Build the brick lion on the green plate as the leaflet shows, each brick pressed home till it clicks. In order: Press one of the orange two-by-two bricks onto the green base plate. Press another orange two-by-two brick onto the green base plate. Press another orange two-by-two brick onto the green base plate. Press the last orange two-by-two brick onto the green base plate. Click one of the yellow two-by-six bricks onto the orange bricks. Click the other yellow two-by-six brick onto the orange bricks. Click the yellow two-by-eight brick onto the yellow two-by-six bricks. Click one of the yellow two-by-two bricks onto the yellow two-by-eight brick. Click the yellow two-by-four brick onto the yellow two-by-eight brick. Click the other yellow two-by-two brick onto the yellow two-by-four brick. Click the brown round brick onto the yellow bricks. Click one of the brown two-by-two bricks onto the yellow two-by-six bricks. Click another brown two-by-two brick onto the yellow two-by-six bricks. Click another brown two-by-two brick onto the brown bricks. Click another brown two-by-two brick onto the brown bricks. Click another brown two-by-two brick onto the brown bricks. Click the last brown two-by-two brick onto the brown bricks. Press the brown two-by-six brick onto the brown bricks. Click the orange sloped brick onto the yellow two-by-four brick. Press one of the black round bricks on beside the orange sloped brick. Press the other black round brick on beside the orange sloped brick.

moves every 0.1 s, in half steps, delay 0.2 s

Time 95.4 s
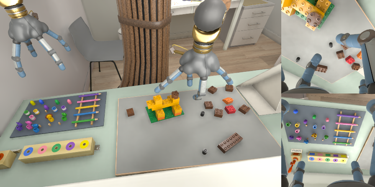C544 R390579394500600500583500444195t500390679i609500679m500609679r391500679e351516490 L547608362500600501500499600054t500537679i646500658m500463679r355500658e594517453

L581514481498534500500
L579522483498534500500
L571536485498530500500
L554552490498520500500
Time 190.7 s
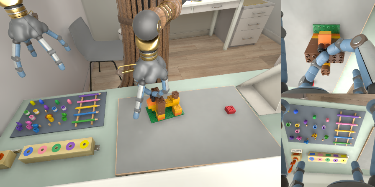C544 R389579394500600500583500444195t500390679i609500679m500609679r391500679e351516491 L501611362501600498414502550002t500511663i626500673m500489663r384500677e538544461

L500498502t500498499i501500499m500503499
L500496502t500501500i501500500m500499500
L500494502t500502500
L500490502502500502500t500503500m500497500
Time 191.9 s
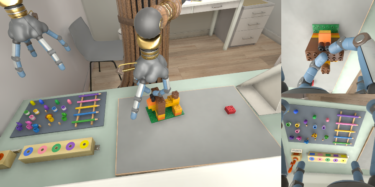C544 R389579394500600500583500444195t500390679i609500679m500609679r391500679e351516491 L501609362500600500413500550012t500516663i644500660m500484663r360500663e537544460

Lt500495500m500505500
Lt500496500m500505500
Lt500496500m500505500
Lt500498499i501500499m500503498r502500502
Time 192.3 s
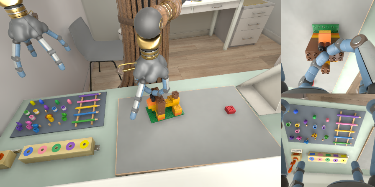C544 R389579394500600500583500444195t500390679i609500679m500609679r391500679e351516491 L501609362500600500413500550001t500510663i644500659m500489663r354500657e537544460

Lt500497498i498500502m500504497r506500505
Li496500503r507500506
L500502502i496500503r506500505
L500504502i497500502r507500505
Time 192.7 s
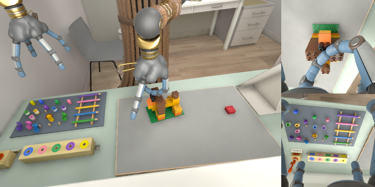C544 R389579394500600500583500444195t500390679i609500679m500609679r391500679e351516491 L501609362500600500413500550000t500508663i643500661m500492663r357500660e537544460

L500506502
L500510502i503500498r505500503
L500510502i504500497r504500503
L500512504t500497498m500505497r502500502
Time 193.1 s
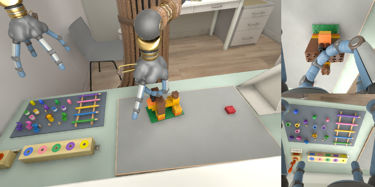C544 R389579394500600500583500444195t500390679i609500679m500609679r391500679e351516491 L501611362500600500413500550000t500507663i634500668m500492663r365500666e537544460

Lt500495497i501500499m500509495r504500503
Lt500494496i498500501m500510493r507500504
L502510502i496500503m500510494r507500504
Li497500502r508500505
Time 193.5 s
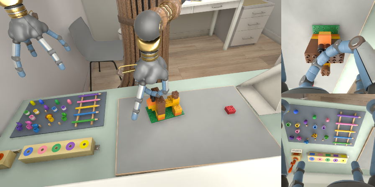C544 R389579394500600500583500444195t500390679i609500679m500609679r391500679e351516491 L500611362500600500413500550000t500507661i635500667m500492661r368500669e537544460

L502508502t500495498i501500499r507500504
L502498502t500504504i504500497m500499503r499500499
L502486504t500522512i509500493m500476513r486500490
L500472504t500538517i514500489m500463516r477500484
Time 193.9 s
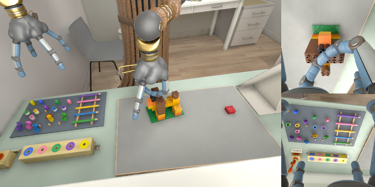C544 R389579394500600500583500444195t500390679i609500679m500609679r391500679e351516490 L500611362500600500414500550000t500507661i631500670m500492661r377500674e537545460

L500460504t500533512i510500491m500461514
L498450508t500524506i508500493m500470508r489500491
L496444512t500512502m500487502
L493444520t500505501m500496501
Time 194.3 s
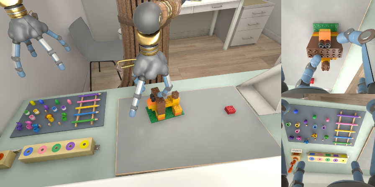C544 R389579394500600500583500444195t500390679i609500679m500609679r391500679e351516491 L500605363500600500413500550065t500542678i643500660m500457678r356500660e537545460

L489446524t500500499m500501500
L487448531t500500499
L485452533e510500500
L485460531
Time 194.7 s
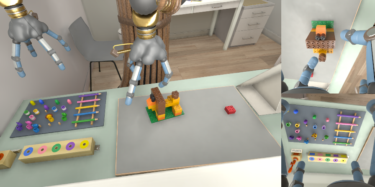C544 R389579394500600500583500444195t500390679i609500679m500609679r391500679e351516491 L499593367500600499413500550079t500549678i646500657m500450679r354500657e538544461

L489468524
L495482514
L498494506
hold
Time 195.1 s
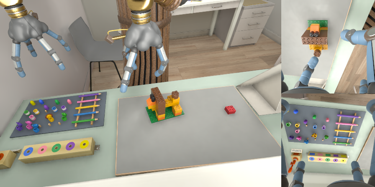C544 R389579394500600500583500444195t500390679i609500679m500609679r391500679e351516490 L496584373500600499413500550080t500550678i646500657m500450679r354500657e541544463

L500500502
hold
hold
hold
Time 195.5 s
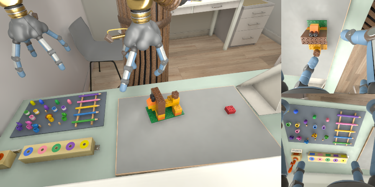C544 R389579394500600500583500444195t500390679i609500679m500609679r391500679e351516490 L496585373500600500413500550080t500550678i646500657m500450679r354500657e540544462

hold
hold
hold
hold
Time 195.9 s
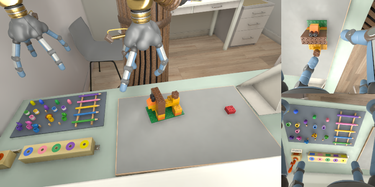C544 R389579394500600500583500444195t500390679i609500679m500609679r391500679e351516490 L496585373500600500413500550080t500550678i646500657m500450679r354500657e540544462

done
